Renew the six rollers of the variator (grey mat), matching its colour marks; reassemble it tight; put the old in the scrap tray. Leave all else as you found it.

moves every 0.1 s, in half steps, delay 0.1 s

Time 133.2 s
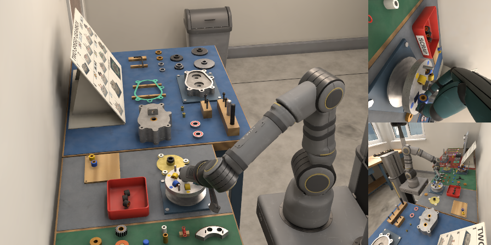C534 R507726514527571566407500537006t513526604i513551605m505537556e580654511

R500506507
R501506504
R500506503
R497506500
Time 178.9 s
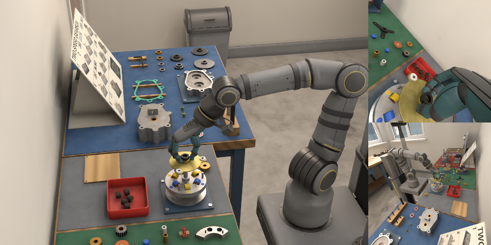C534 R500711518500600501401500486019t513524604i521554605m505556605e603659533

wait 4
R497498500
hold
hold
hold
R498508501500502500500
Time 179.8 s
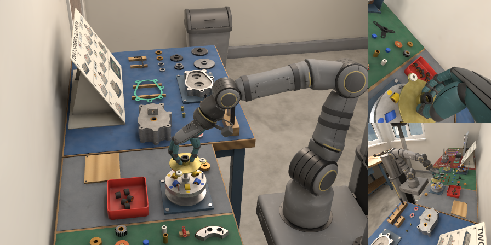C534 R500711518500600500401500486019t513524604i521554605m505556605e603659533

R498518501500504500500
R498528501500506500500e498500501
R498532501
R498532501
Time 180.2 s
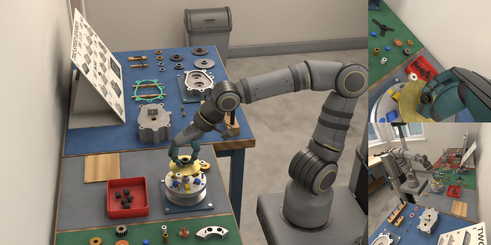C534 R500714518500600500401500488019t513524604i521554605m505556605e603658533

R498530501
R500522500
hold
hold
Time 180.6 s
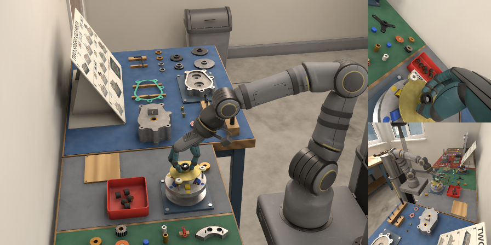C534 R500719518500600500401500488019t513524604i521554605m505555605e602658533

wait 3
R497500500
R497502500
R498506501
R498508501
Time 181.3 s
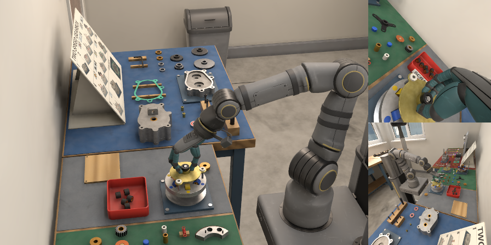C534 R500719518500600500401500488019t513524604i521554605m505555605e602658533

R498510501
R498512501t500515495i498491497m501493497
R498512501
R498512501
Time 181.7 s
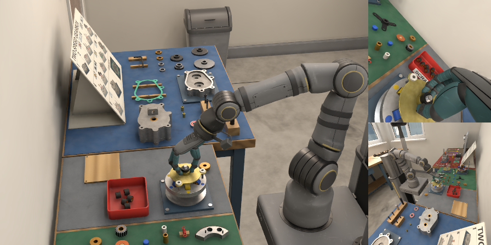C534 R500721518500600500401500488019t513524604i521554605m505555605e602658533

R498512501
R500510500
R500508500
hold
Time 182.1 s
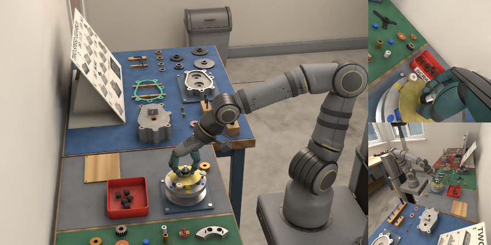C534 R500723518500600500401500488019t512523604i520554605m506555605e601658532

hold
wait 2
Re499494478
Re498492464
Rt502516495i498492498m499494498e498490454
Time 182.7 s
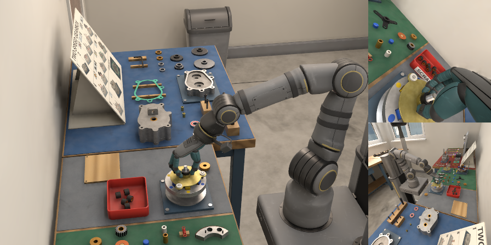C534 R500723518500600500401500488019t512523604i520554605m506556604e601657530

Re497490455
Rt501508498i499496499m500497499
Rt500499500i500499500m501500500e496496475
R497502500t500499500i500501500m501501500
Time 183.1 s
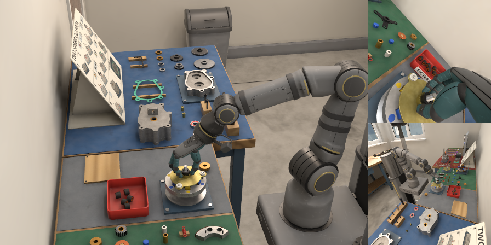C534 R500723518500600500401500488020t512523604i520555605m505556605e601656525

Rt500499500i500501500m500501500
Rt500498500i500502500m500502500
Rt500498500i500503500m500503500
Rt500491500i500511500m500509500
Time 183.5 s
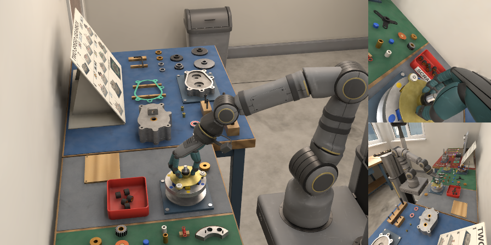C534 R500723518500600500401500488023t512521604i520556605m506558605e601656523

Rt500489500i500515499m500510500
Ri500515499
hold
R498500501t500499500i500500501
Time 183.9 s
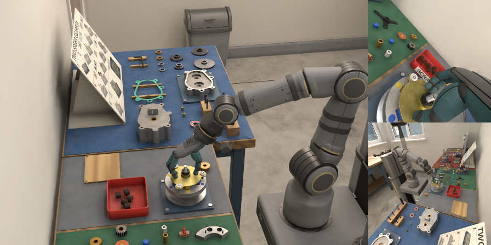C534 R500723518500600500401500488045t512511604i520570605m506567605e601656523

Ri500496501
hold
Ri500497500
R498482501
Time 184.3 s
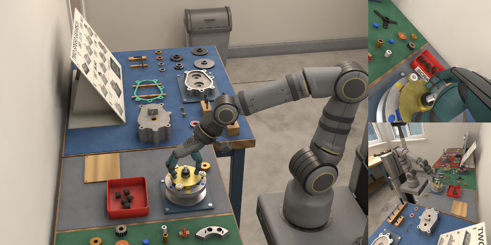C534 R500723518500600500401500488046t512510604i520570605m506568605e601656523

R498450501
R507438520500498500500
R525454554
R541494589500496500500
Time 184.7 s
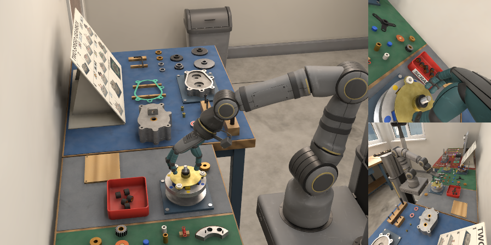C534 R501717519500600500401500488045t512510604i520568605m506568605e604657524

R554534612499496498500
R556562618499494498500
R555574614
R546574595500496500500
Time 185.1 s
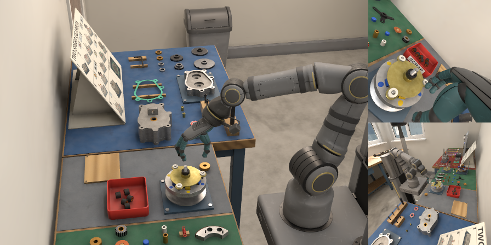C534 R507720533500600500401500486045t512510604i520568605m506568605e608659527

R534568569
R522554543
hold
R503516510
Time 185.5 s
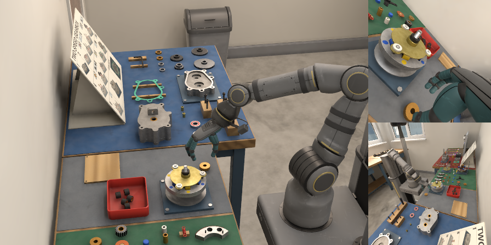C534 R514731546500600499401500484045t512510604i520568605m506568605e610661532

hold
hold
hold
hold
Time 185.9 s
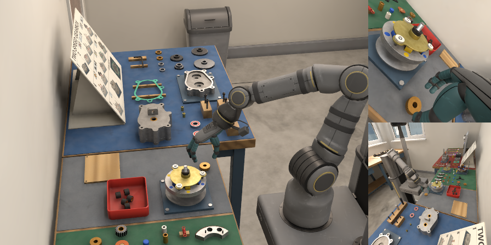C534 R514733547500600500401500484045t512510604i520568605m506568605e610661532

R500520500t501502500i500499500
R503538500t501508500i500496500m499497500
R503552500t501503500i500499500m499499500
R501548502t501508499i500496500m500496500
R500536500t500497500i500501500m500500501
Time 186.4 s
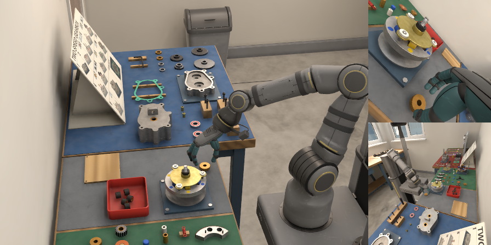C534 R514737547500600500401500484039t513515604i520566605m505567605e609660533

hold
Rm500501500
hold
hold
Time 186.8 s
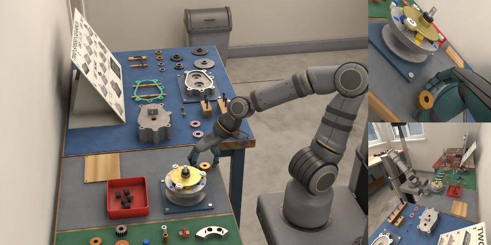C534 R514741547500600500401500484042t513512604i520567605m505566605e607660534

hold
Rt500505500i500495500m500495500
hold
Rt500505500i500495500m500495500
Rt500504500i500495500m500495500
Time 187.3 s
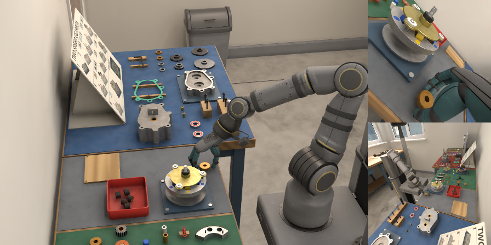C534 R514741547500600500401500484034t513516604i520563605m505562605e607660534

Rt500504500i500495500m500495500
Rt500504500i500495500m500495500
Rt500499500i500495500m500501500
Rt500503499i500499499m500499499
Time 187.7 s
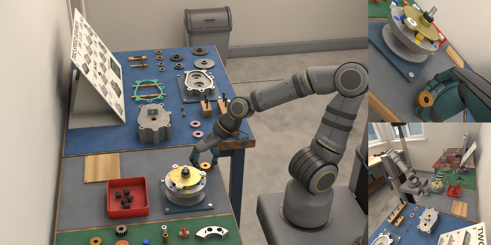C534 R514741547500600500401500484027t513518605i520557606m505558605e607660534

Rt500510498i499497499m500496499
Rt501516496i499495498m500493498
R497480500500496500500t501512498i499495499m500495499
R496446498500494500500i499494499m500494498
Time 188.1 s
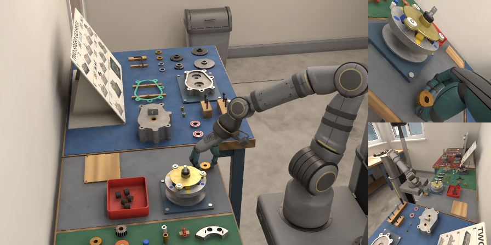C534 R515741547500600500401500484025t513520604i520558605m505558605e607660534

R493422490500478500500
R487420480500454500500
R483430468500430500500t501514497i499493499m500493498
R480444463500416500500t501515496i499492498m500492498
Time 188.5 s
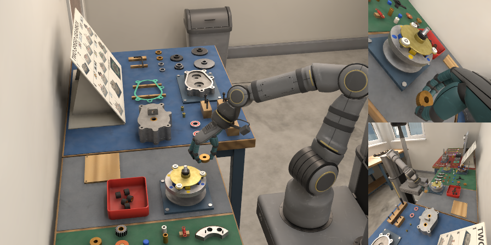C534 R513730545500600500406500466025t513520604i520557605m505558605e609662536

R477452460500410500500t501516496
R476456458500408500500m499492497
R476458458499406498500
R478458457499406498500
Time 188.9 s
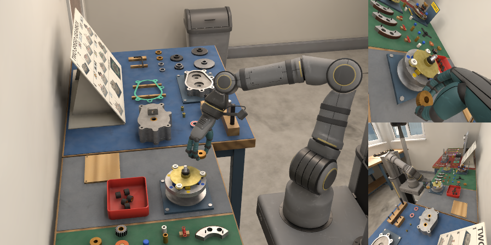C534 R510723539500600500429500430025t513520604i520557605m505557605e604663544

R478458457500408500500
R478458457500408500500
R478458457500408500500
R478458457500408500500
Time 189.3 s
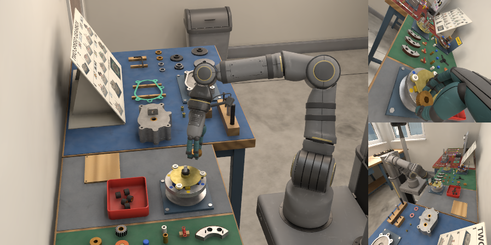C534 R507716532500600500477500403025t513520605i520557605m505557605e588666553

R478460457500406500500
R477460455499408498500
R477460455499408498500e386524495
R477460455500408500500e387522479
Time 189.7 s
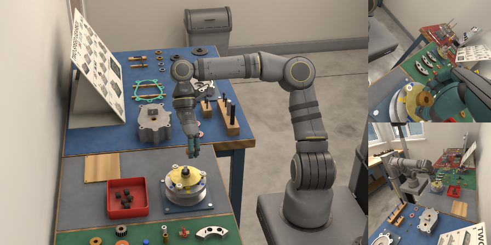C534 R504710525500600500526500403025t513520605i520557605m505557605e571670556

R478470457500412500500e395522473
R481492462500420500500
R486518471500438500500
R491544482500462500500
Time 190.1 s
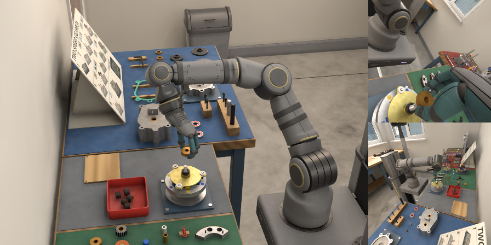C534 R501707519500600500565500424025t513520605i520557605m505557605e556674553

R496548491
hold
R500518500
R500506500
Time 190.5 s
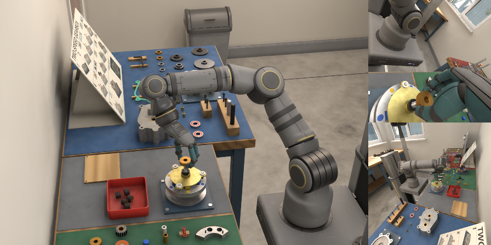C534 R500713518500600500570500429025t513520605i520557605m505557605e554676553

hold
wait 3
R500502500
R500504500
R500508500
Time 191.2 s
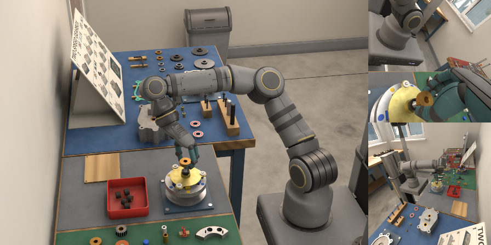C534 R500714518500600500570500429025t513520605i520557605m505557605e554676554

R500510500
R500510500
R498510501
R498512501
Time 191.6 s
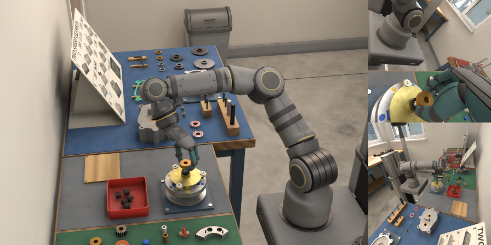C534 R500715518500600500570500429025t513520605i520557605m505557605e555676554

R498512501
R500512500
R500508500
hold
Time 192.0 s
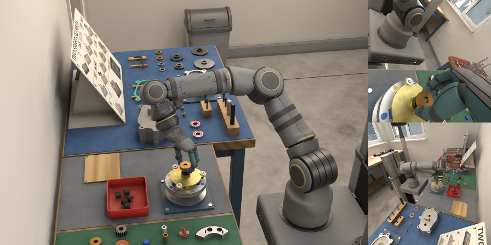C534 R500717518500600500570500429024t513520605i520557605m505557605e555677555

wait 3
R499504498500504500500
R499504498500516500500
R500502500500556500500
R500502500500598500500e585458504
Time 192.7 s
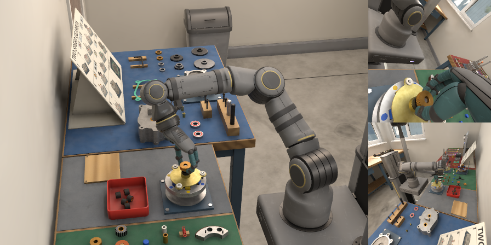C534 R500717518500600500564500423024t513520605i520557605m505557605e556676555

R500502500500634500500
R500502500500652500500
R497500500499658498500
R497502500499660498500
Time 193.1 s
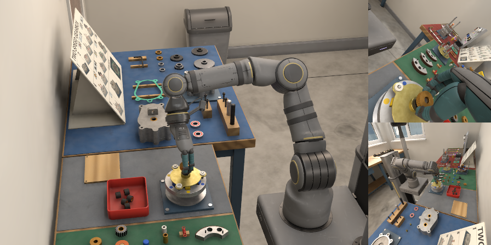C534 R500717518499600501497501400025t512520604i520557605m505557605e576666553

R498502501499662498500t502514496i499494498m501493498
R498504501499662498500
R498504501499662498500
R498502501498660501500t502513497
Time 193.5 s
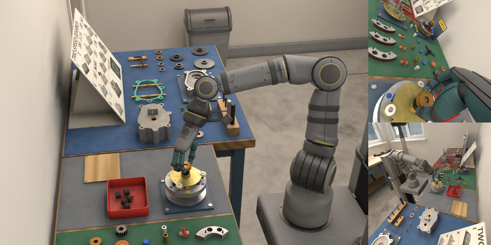C534 R500717518501600501422501437025t512520604i520557605m506558605e596658538

R498502501500660503500t503517496i499491498m499491497
R498502501500660503500t503519494i499489497m499489496
R498502501501660502500t503520494
R498502501501660502500t503518495e467488415
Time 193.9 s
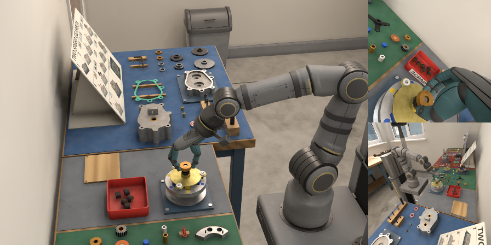C534 R500717518501600500401501517024t512521604i521558605m505558605e603656520

R498502501501660502500t503516495i498490497
R498500501502662503500
R498500501504662502500t502515496i498491498m500491497
R498500501504662502500t502517495i498490498m500490497
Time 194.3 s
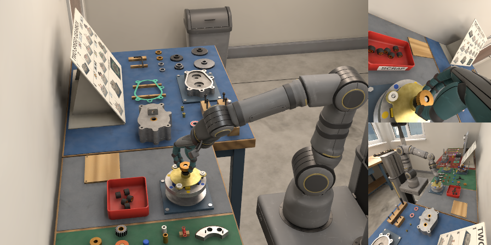C534 R500717518501600499447502585024t513521604i520557605m505558605e591654512

R500500500503662500500t502521493i498489497m499489496
R500500500503662500500
R500500500502662499500t502520494
R500500500503652498500
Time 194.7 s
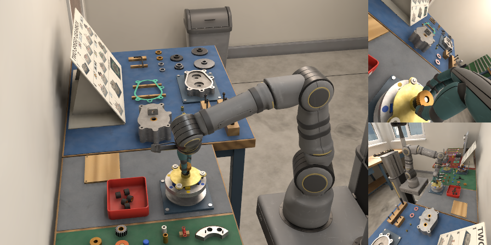C534 R500717518499600498529502596024t513521604i520557605m505557605e569656514

R500498500502612496500
R500498500502566496500t502518495i499490498m500491497
Rt502517495i499491498
R502498499502512499500m500492497
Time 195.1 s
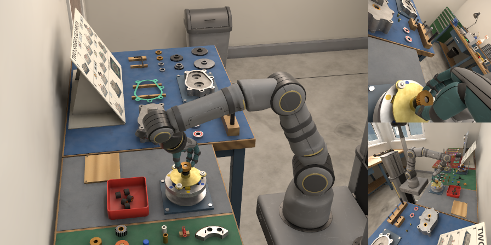C534 R500717518500600500570500571024t513520604i520557605m505557605e559659515

Rt501515496i498492498m500492498
Rt501514496i498493498m500493498
hold
R500500500t501510498i499495499m500495499
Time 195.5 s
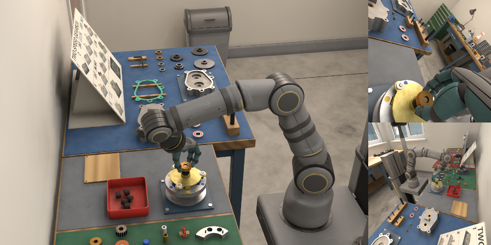C534 R500717518500600500572500570025t513520604i520557605m505557605e559659515

R500500500500494500500t500504500i500498500m500498500
R500500500500484500500t500499500i501500500m500501500
R500500500500444500500t500499500i500501500m500501500
R499500498500402500500t500499500i500502500m500502500
R500498500500368500500t500498500i500503500m500503500
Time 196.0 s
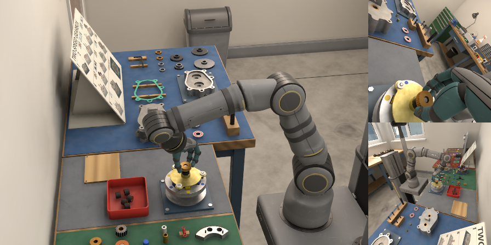C534 R500718518500600500561500579028t513518605i520559606m505559605e563658514

R500498500500352500500t500495500i500506500m500506500
R500498500502346499500
R500498500502342499500t499497500i500503500m500503500
R500498500502342499500
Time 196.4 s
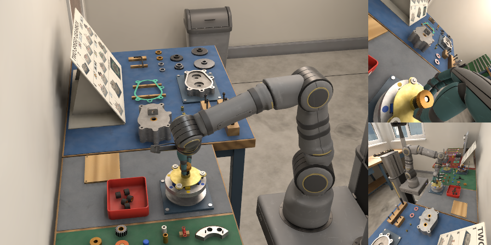C534 R500718518500600499499501600037t513515605i520564606m505564605e577654513

R500498500500342500500
R498498501501342502500
R498498501500340503500t500501500
R497496502501340504500
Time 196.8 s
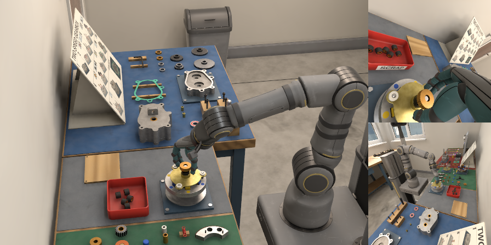C534 R500718518502600499425502566039t513513605i520565606m505565605e597655513

R497496502499342506500
R496498505499342506500
R496500505500342503500e453510607
R495502504500342503500
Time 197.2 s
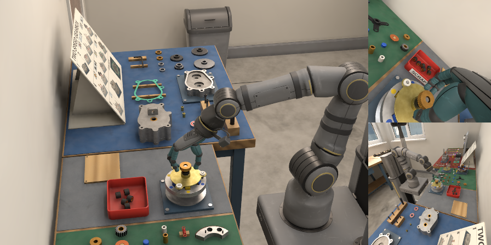C534 R501717518502600500401502488038t513514605i520565606m505565605e602657525

R495502504500342503500e399504568
R495502504500350503500
R497498502498358504500
R497498500500360503500
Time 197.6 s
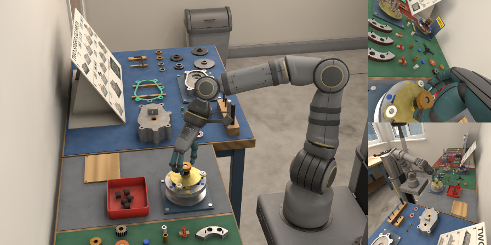C534 R500717518501600500450501414038t513514605i520565606m505565605e585658539

R498500501498356501500
R498506501500350500500
R498508501502346499500
R497508500502368499500
